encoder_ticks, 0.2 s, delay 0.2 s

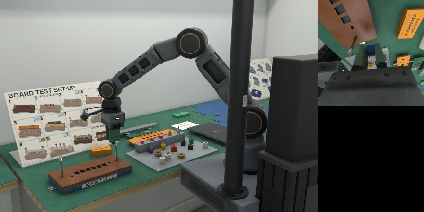R joints -47 32 94 0 54 -45, 398 357 907, 1 0 -100, 100 3 1, 21. Torso joints 452. Base. Camera -693 756 1322, 85 -47 -25, -48 -88 -1
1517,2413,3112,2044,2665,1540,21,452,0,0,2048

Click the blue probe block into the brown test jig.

1415,2500,3004,2052,2684,1570,10,452,0,0,2048
